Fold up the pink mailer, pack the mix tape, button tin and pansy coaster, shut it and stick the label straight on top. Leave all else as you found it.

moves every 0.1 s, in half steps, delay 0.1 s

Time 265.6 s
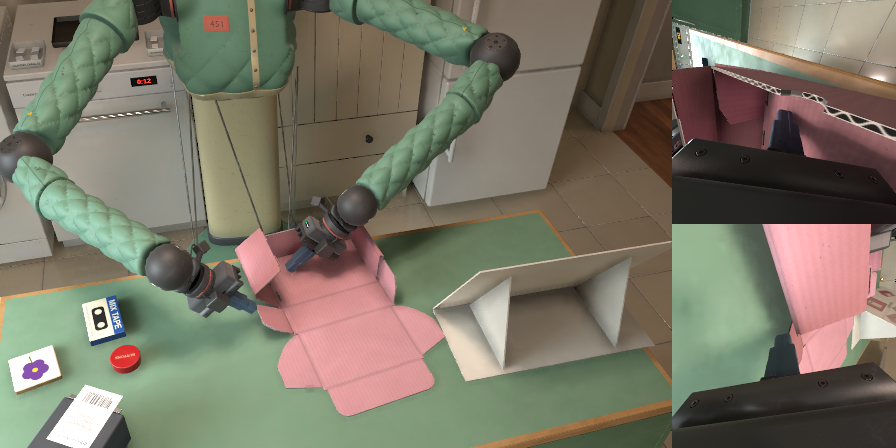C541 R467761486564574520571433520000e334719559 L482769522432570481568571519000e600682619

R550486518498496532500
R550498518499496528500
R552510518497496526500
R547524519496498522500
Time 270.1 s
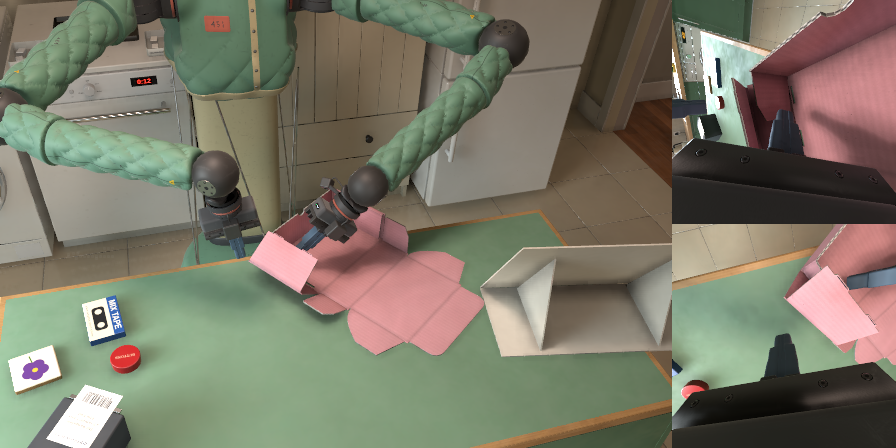C541 R457743503518598505595482526000e333687552 L489755525433571480568570520000e605675624

R447512425509502461500e459552525 L560446558517480475500e523440539
R447514425510502459500e469560525 L564462571522474468500e515438537
R452520432510504457500e477564522 L565468573523470466500
R456532441511504453500 L565468575525468464540
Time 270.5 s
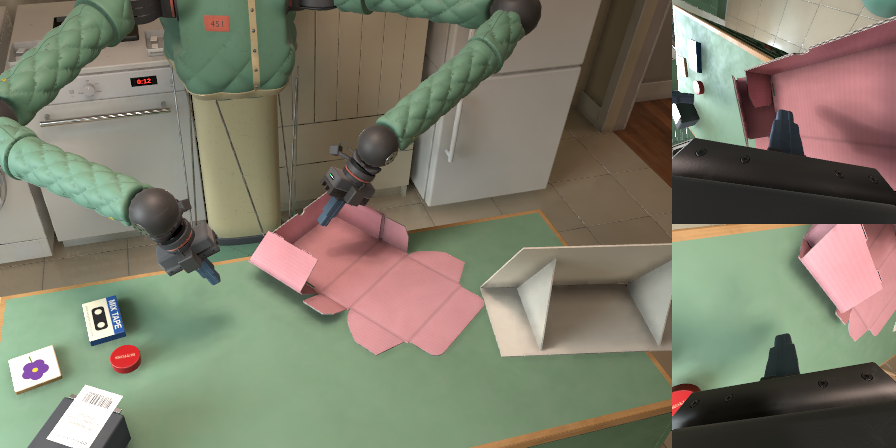C541 R446746487545589512586453521000e322696558 L502745538450584480575553540000e611660635

R472552464512504449500 L561476577528466460500
R485568483512504447500 L562488581529464457500
R495550495507504465500 L561502585531460453500e487466492
L556512582531460455500e486488479
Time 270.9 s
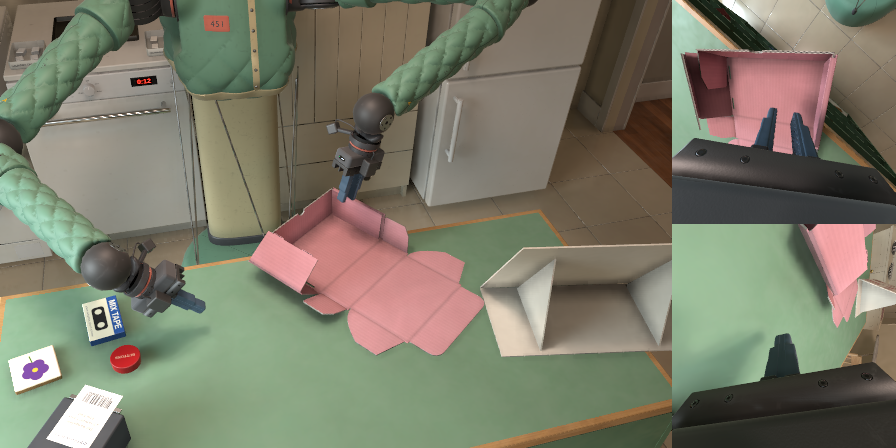C541 R441758480573566517565425514000e317714565 L516741554481597488571522566032e613645643

L537510554522474470500e488500475
R501496504500500500500 L514504523e486500475
L503500507503498496500
L498498502
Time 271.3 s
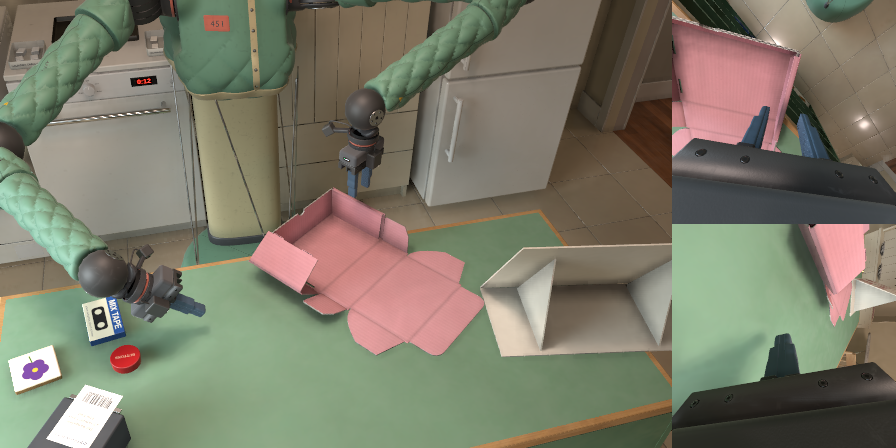C541 R441758480575564517563423514000e316718566 L522743563499600499562501578040e612643642

hold
hold
hold
R502496502 L502498502
R504496503 L503500505
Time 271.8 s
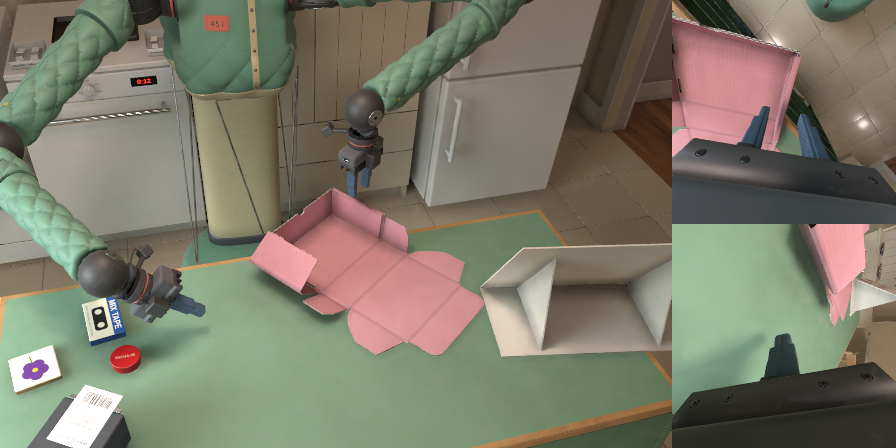C541 R441758480575564517563423514000e316718566 L522743563500600499562501579040e611643641

L503500505
hold
hold
hold
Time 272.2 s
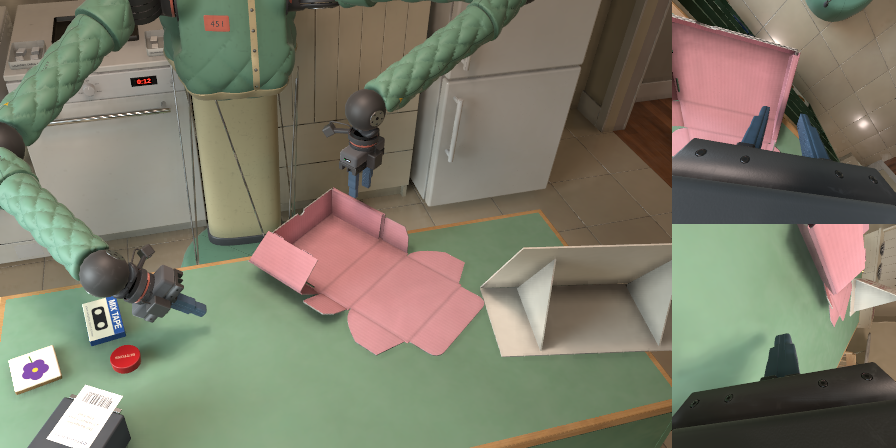C541 R442758480575564517563423514000e316718566 L522743563499600499562501579040e612643642

L481520517500500500494
L464542530500502500500
L464556530
L474558521e490544466
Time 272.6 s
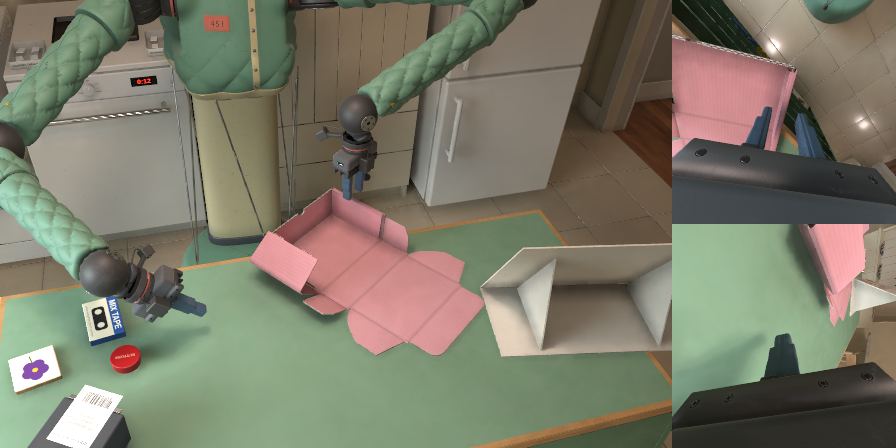C541 R442758480575564517563423514000e316718566 L518750567500600499563501578034e611645639

L483558515e495560473
L492554509e496556477
L497550504e492540476
L498544502
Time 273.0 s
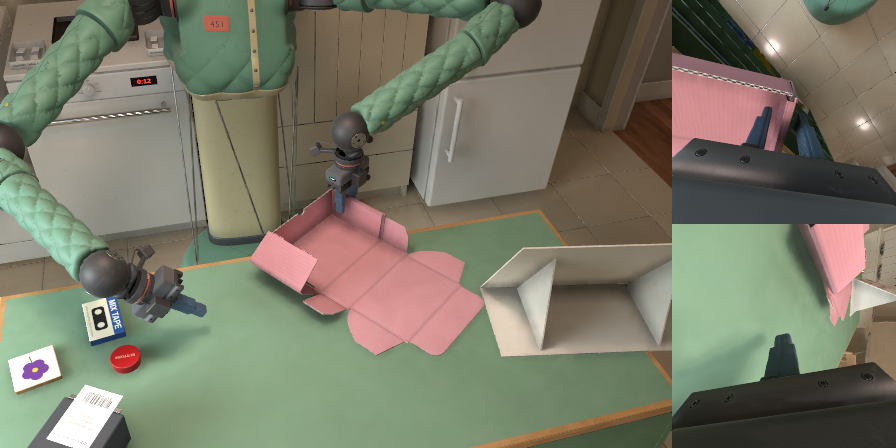C541 R442758480575564517563423514000e316718566 L515762569500600500563501578034e610655635

L499526504
hold
L500498502
L500498502500500500466
hold
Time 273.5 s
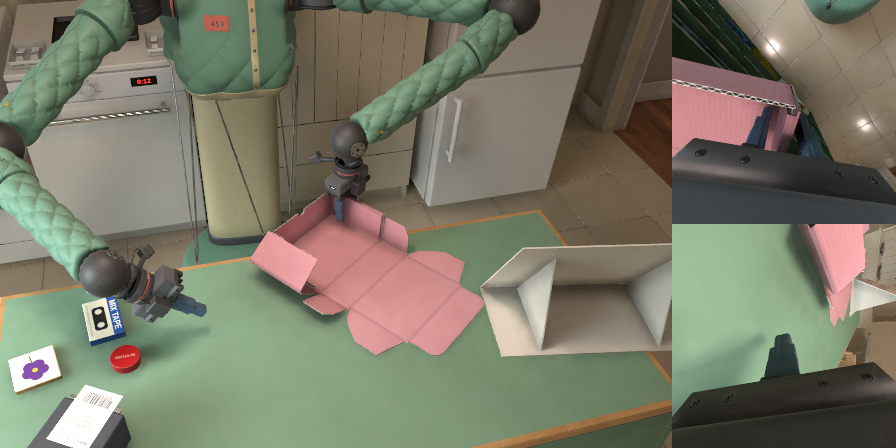C541 R442758480575564517563423514000e316718566 L515767569499600499563501578034e610658633

hold
hold
hold
R500496502
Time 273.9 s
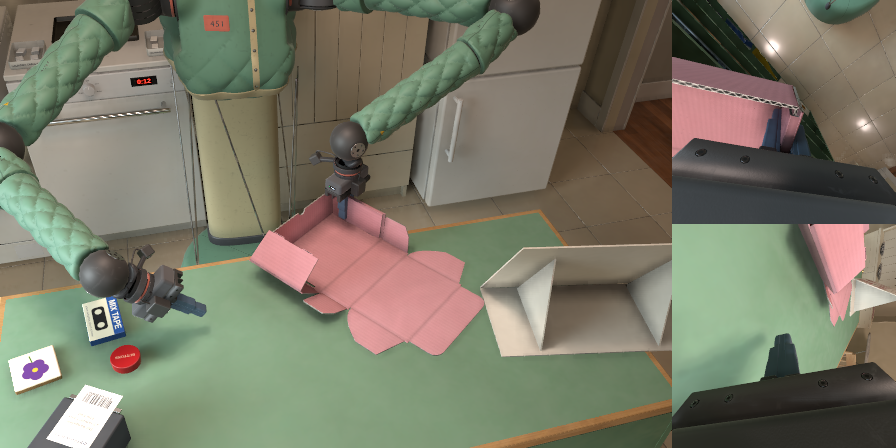C541 R442758480575564517563423514000e316718566 L515768569500600500563500578009e610658633

L498496498500502500500
L501496486500510500500
L503496472500518500500
L505496464498522500500
L503496464498524500500
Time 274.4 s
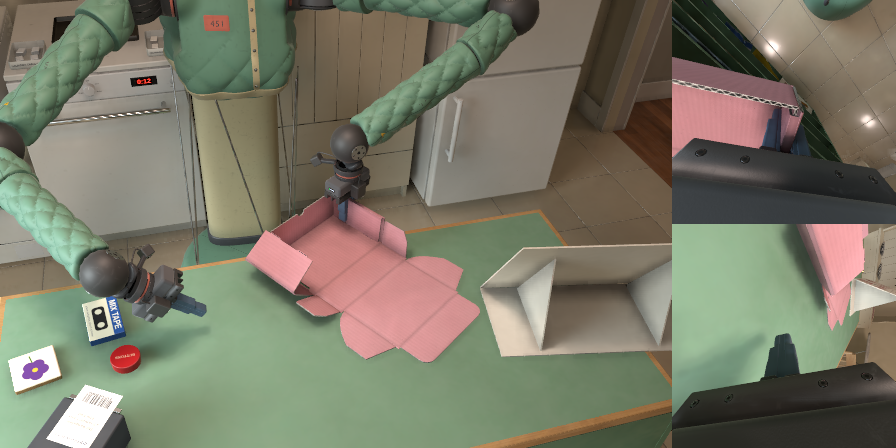C541 R442758480575564517563423514000e316718566 L515767566499600500568500573009e609658632

L503496462498526500500e479498470
L503496464498524500500
L505496464498522500500
L505496464498522500500
